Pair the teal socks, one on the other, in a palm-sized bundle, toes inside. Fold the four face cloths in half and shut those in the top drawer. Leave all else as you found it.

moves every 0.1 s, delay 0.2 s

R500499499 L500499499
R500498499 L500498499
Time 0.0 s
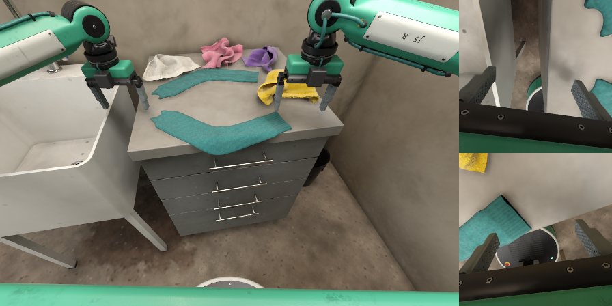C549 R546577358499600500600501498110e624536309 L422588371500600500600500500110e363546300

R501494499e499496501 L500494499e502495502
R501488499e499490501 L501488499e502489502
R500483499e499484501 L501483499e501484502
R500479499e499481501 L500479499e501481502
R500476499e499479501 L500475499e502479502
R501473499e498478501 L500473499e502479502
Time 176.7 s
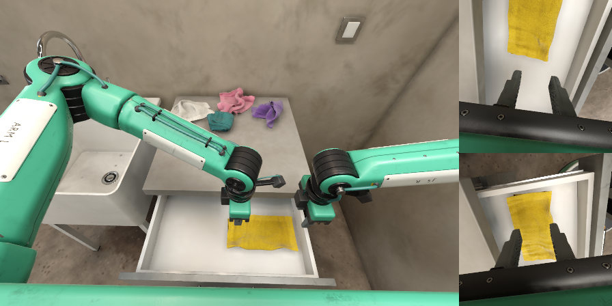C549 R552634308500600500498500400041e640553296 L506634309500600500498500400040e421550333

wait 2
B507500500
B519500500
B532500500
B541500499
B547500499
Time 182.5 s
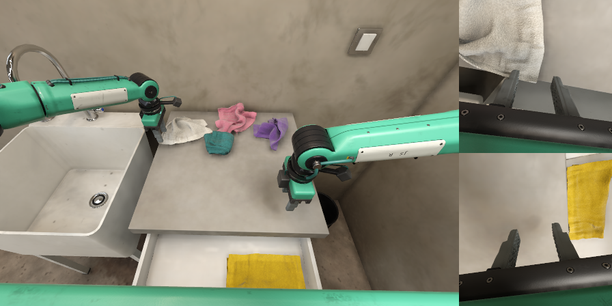C549 R542627318500600500498500400047e631550306 L432636390500600505498505400046e379553315

L500515503
L500512501
L500509500
L500507499
L500506499
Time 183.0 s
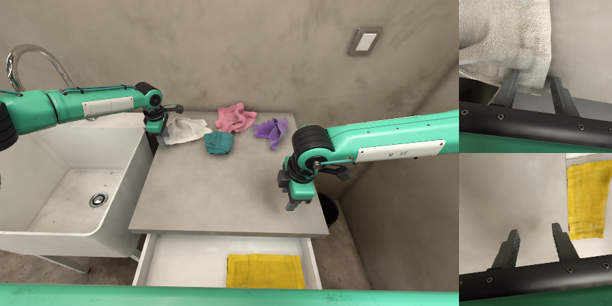C549 R542627318500600500498500400047e631550306 L432644392500600505498505400046e381558317

L500503499
hold
hold
L500501499500500500494
L500501500500500500487e505498503
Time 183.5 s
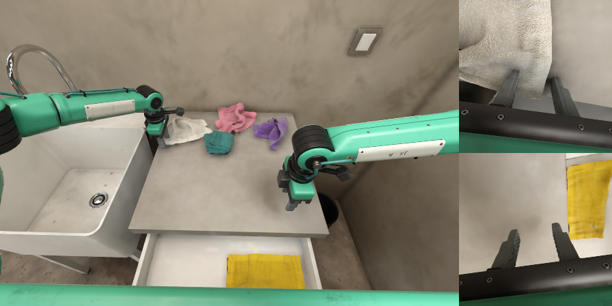C549 R542627318500600500498500400047e631550306 L432646392500600506498506400046e382559317

L499501500e505501504
Re499499501 L499501500499500500494e503502503
L500501501
L500502501499500500493
hold
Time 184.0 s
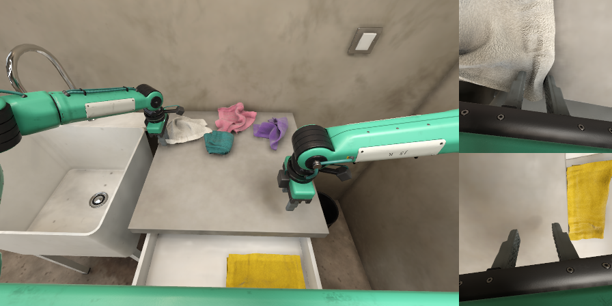C549 R541627318500600500498500400047e630550306 L432646393500600506498506400027e382559317

L500502500500500500493
L500502501
L500502501500500500495
L500502501
L500502501
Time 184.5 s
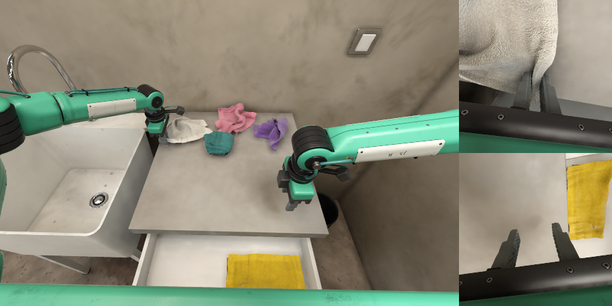C549 R541627318500600500498500400047e630549306 L432647395500600506498506400008e383559318

hold
L500502501
hold
hold
hold
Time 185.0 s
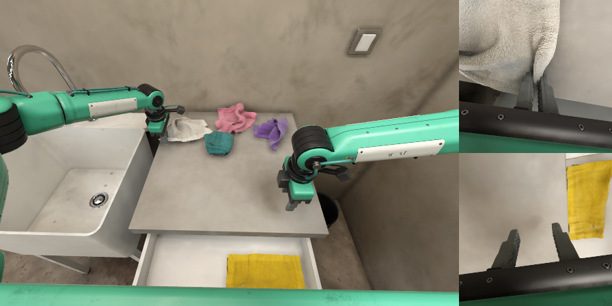C549 R541627318500600500498500400047e630549306 L432647395500600506498506400008e384560319

L496494494498499500500
L492485490496498500500
L490479489496498500500
L490479488497498500495
L489486485498496500500
L488493483499495500500e487494490
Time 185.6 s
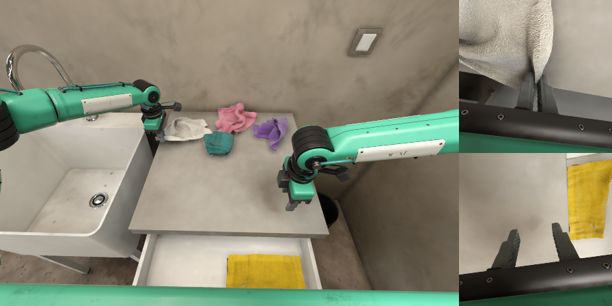C549 R542627318500600500498500400047e630549306 L430643393500600502500502400007e381557316

L486497482500495500500e485495488
L486497482500496500500e485498488
L486497482500496500500e485498487
L488498481500495500500e486496487
L495499473499494500500
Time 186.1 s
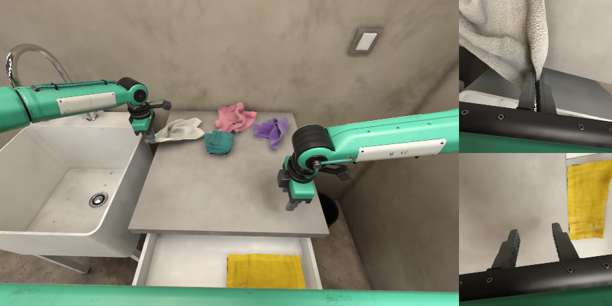C549 R542627318500600500498500400047e630549306 L422637384500600501508501400004e373553310

L502499466499493500500
L506500462499493500500
L507501461500493500500
L507501461500493500500e488498486
L506501461499493500500e489498487
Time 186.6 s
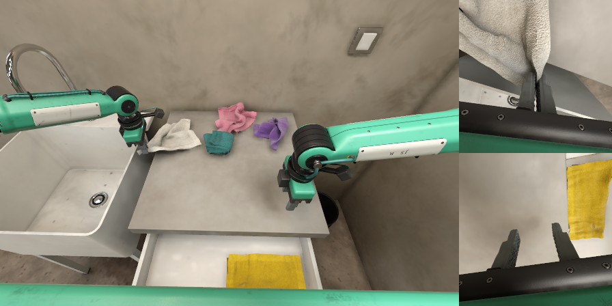C549 R542626318500600500498500400047e631549306 L421637369500600500519500402004e364552301

L506500461499492500500e489501486
L507501462500493500500e491501488
L509500464500494500500e491501489
L511499466499495500500e493500492
L512500466499495500500e495501494
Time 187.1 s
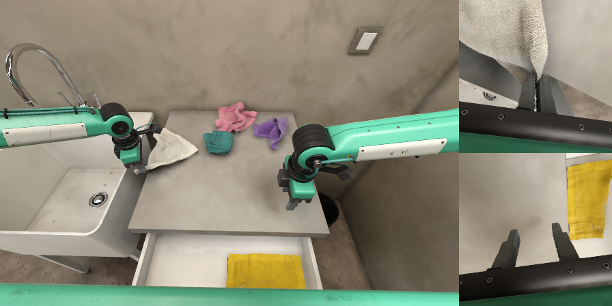C549 R542626318500600500498500400047e631549306 L424637351500600500531500405004e357551293

L512500467500495500500e497502495
L512499467500495500500e496501495
L512499467500495500500e498501497
L513498466499495500500
L512499466499496500500
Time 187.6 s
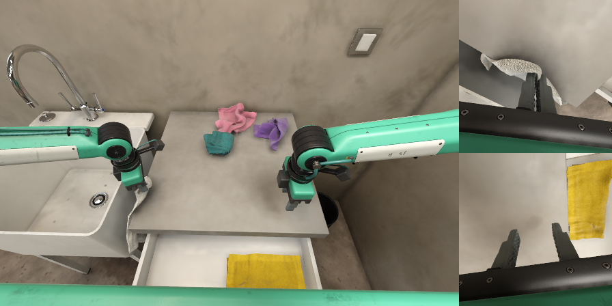C549 R542627318500600500498500400047e630549306 L431639331500600501540501408004e354553288

L512499467500496500500
L511500469500495500500
L507500480
hold
L501499499
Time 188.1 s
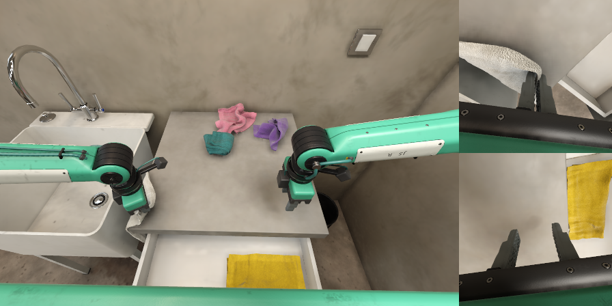C549 R542628318500600500498500400047e630549306 L437639314500600500548500412004e353555287

hold
hold
hold
hold
hold
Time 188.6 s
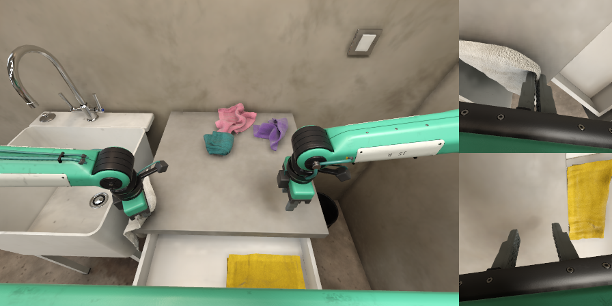C549 R542628318500600500498500400047e630549306 L438639312500600500548500413004e353555288

hold
R506498499 L501499506500492500500
R511496498 L502499512500485500500
R514495498 L503499514500483500500
R514496499 L503499514501482500500e506498508
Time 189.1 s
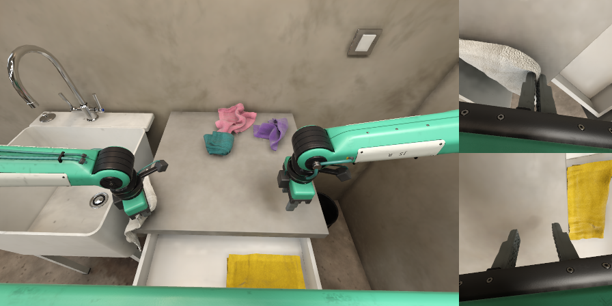C549 R543627318500600500498500400047e631549305 L438639313500600500552500415004e354555288

R514496499 L503500514501482500500
R514495499 L503499515500483500500
R514495499 L503499514500483500500
R513496499 L502499514500482500500
R513496499 L503499514501482500500
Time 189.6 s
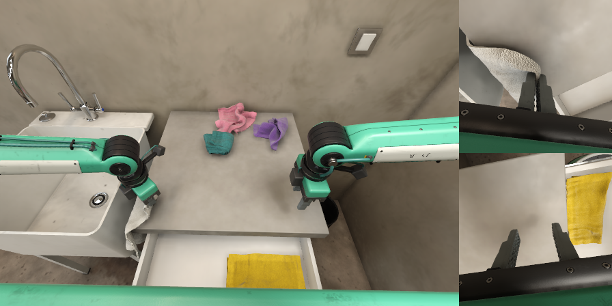C549 R549625318500600500498500400047e638548298 L439638321500600500575500434004e356554292

R514495499 L503499515501483500500
R514495498 L502499515500483500500
R512496498 L504499513500483500500e507499509
R507497499 L512500510501483502500e515497518
L520501507500483504500
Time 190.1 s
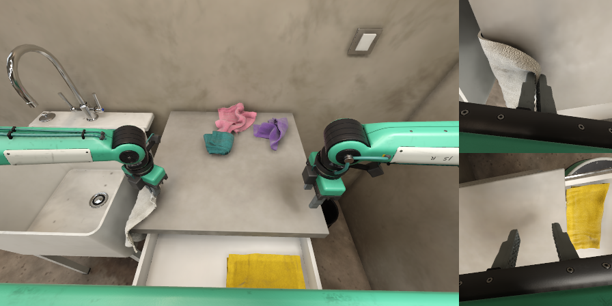C549 R557623317500600500498500400047e644548291 L440638330500600500593500464004e359555296

R501500500 L524502506500484505500
L525502506500484504500
L524501505500484504500
L524501505500484505500
L524501505501484505500
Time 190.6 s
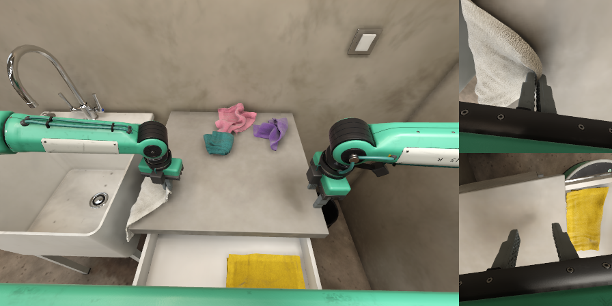C549 R559623318500600500498500400047e645549289 L449639334494600499599506491004e370555308

L524502506501483505500
L524502505500483504500e530502520
L524501505500484504500e530502518
L524500505501487504500e531502517
L525501504500490503500e531503515
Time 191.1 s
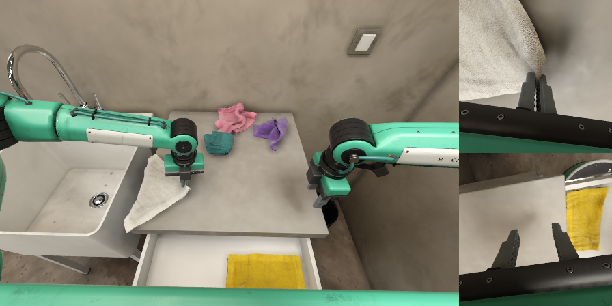C549 R559623317500600500498500400047e645548289 L462641338486599496597514522004e386557320

L525500504500492503500
L526501504501492503500
L526501505501491503500
L525501504500491503500
L525501504500491503500
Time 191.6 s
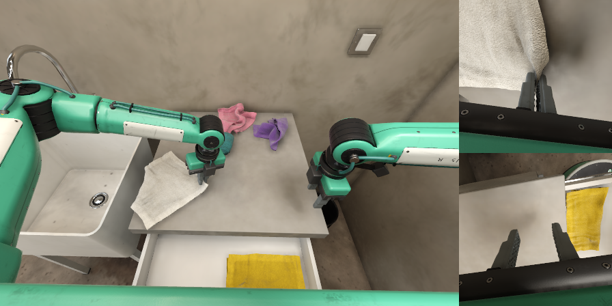C549 R559622317500600500498500400047e645549289 L476641341481598493589521541004e402558328

L523500504501492503500
L514499502
hold
L499499499500499500500
hold
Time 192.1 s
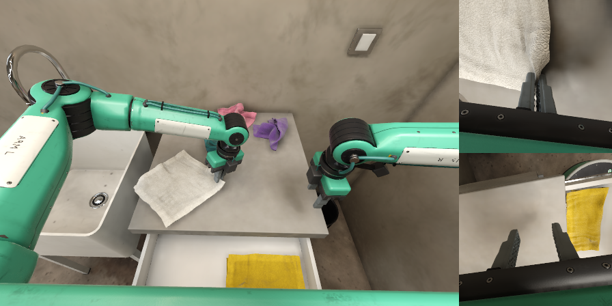C549 R559623317500600500498500400047e644548288 L489642343476597490580525554004e415560331

L499500499
hold
hold
L498499499
R498498499
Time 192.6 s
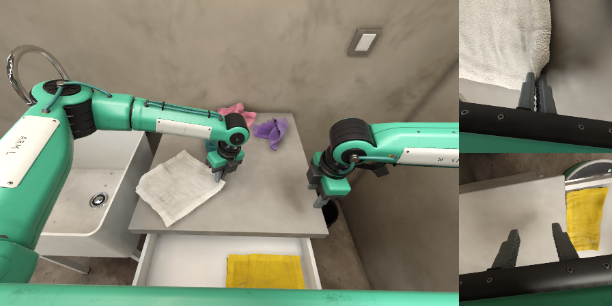C549 R559622317500600500498500400047e645549289 L490642343476597490580525555004e416561332

L498498500
hold
L499499499
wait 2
L506500497
L513500496500499500500e515500503
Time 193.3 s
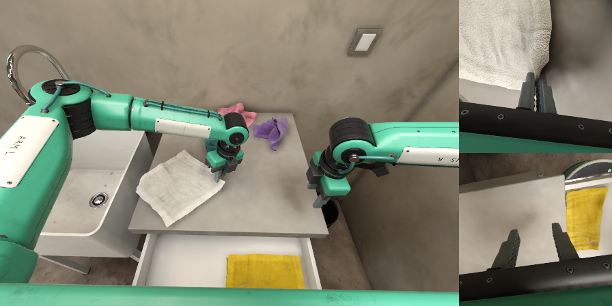C549 R559622317500600500498500400047e645548289 L489642344476597490580525555004e415560332

L517500495500498500500
L517500496500497500500
L517501495
L517501495500498499500
L516500495500498499500
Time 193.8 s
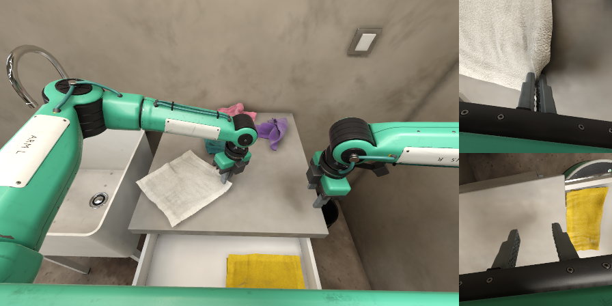C549 R559622317500600500498500400047e644548289 L496642342476597489578526557004e421561333

L516500495500498500500
L510500497
hold
hold
hold
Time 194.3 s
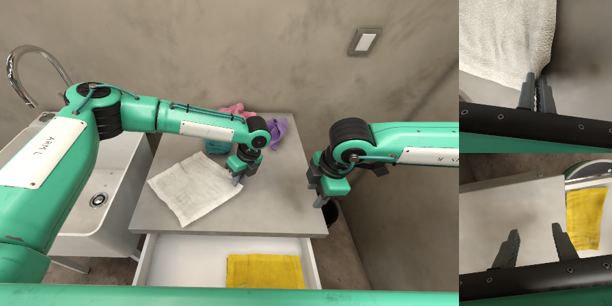C549 R559622317500600500498500400047e644548289 L504643340477597488577526559004e429563334

hold
L500499499501499498510
L501499500501500497500
L501499500501500497500
L501499500502500497508
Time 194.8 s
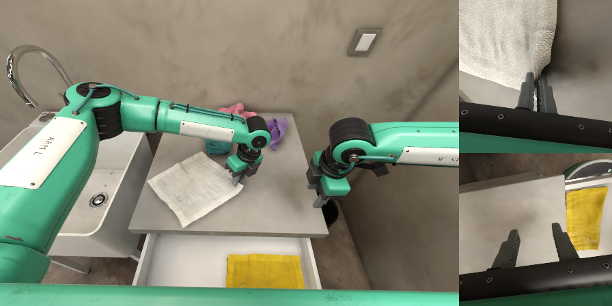C549 R559622317500600500498500400047e644548289 L505643340478597488577524559014e428563333

L501499500502500496500
L502499501502500496500
L505500503502500496500
L508501505502500496500
L510501506503500496500
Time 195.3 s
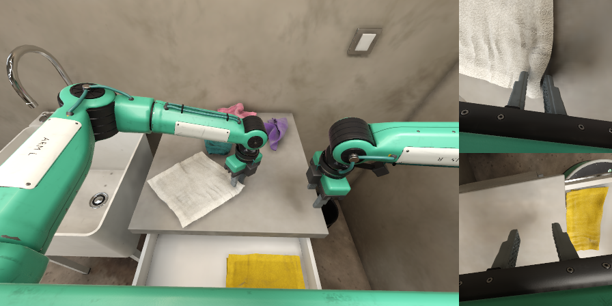C549 R559622317500600500498500400047e644548289 L505643341484598491578518559022e426563333

L510501506503500496500e504501500
L510500506502500496500e503501500
L510499506502500496506e502502500
L507490504503500496500e498498500
L504479503503500495507e494490500
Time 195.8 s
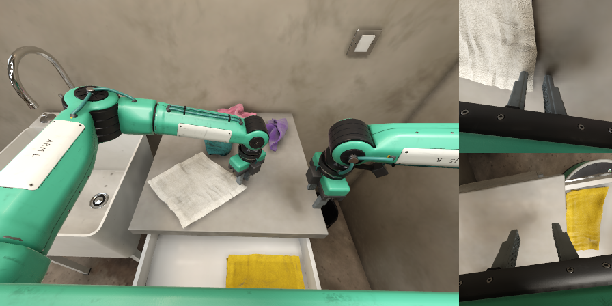C549 R559623317500600500498500400047e644549289 L511645345492600495579509560022e427565333

R499499498 L503474502502500495500e493488500
L502475501502500496500e494488500
R499499499 L501484500
hold
hold
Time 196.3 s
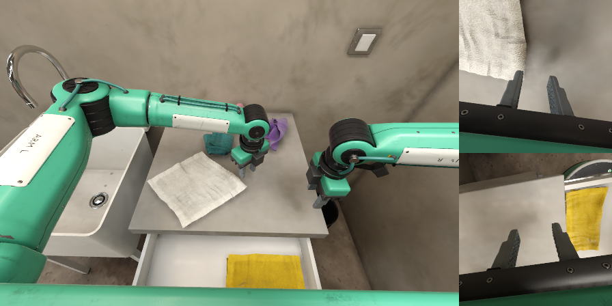C549 R559622317500600500498500400047e645548289 L514634347499600500580500560035e425560333

hold
R491500504500498499500 L488499496500507500500
R484501509501495499500 L476498493500515500504
R480501511501494500500e483497521 L470497493500518499500
R480502511500494500500e484497520 L471497493500517500500
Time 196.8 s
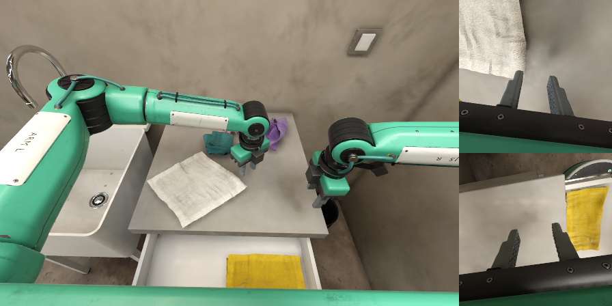C549 R557622318500600500500500400047e643548291 L513633347500600500582500557035e422559333

R482502511500494500500e482499520 L473498492500517500500
R483502510500494500503 L474498491500518500504
R482501510500494500500 L473498492500518500500
R481501511500494500500 L473498492500517500500
R481502511500494500500 L472498492499517500500e476495491
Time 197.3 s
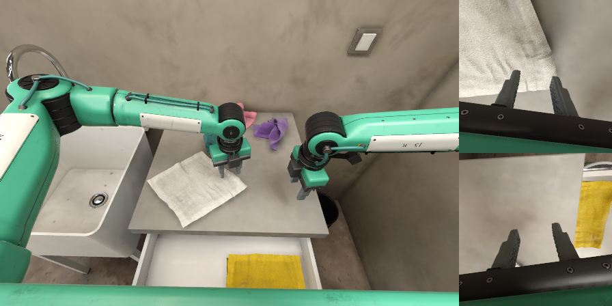C549 R548624324500600500511500401050e634547301 L498632343500600501596499527043e408557330

R482502511500494500500 L472498492499517500504
R482501510501494500500 L473497492500517500500
R482501510501494500500 L474498492500517500503
R482502511500495501500 L473498492500517501500
R480503512500494501500 L473499492500518501500
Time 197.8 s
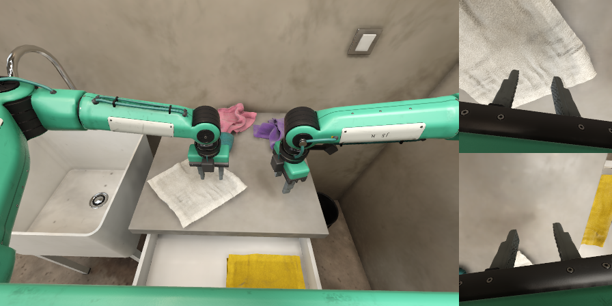C549 R538625331501600500522500403050e625548310 L484632339501600500600499494047e394555324

R472506514500493500500 L476501492500517500500
R464508516501491500500e464504523 L479504492500517500500
R460510517501491500500e459505523 L479506492500517500500e485499490
R459511517500491500500e459507521 L479507492500517500500
R460511517500491500500 L480506492500517500500
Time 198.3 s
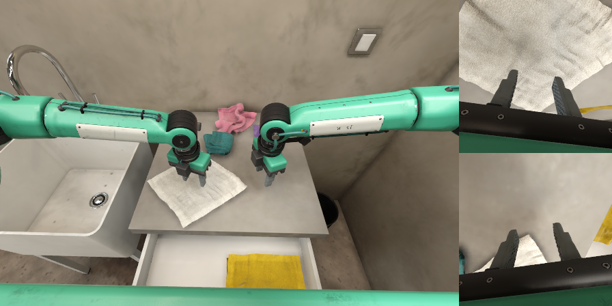C549 R524628339500600500535500406050e612550319 L471632335500600500593500462050e382555317

R460510517501490500500 L481505492500517500500
R460510517501490501500 L481505492500516500500
R460511517500491501500 L480507492500516500500
R460511518500491500500 L480506492500517500500e486498487
R463510516501491500500 L482506493500516500500e487498488
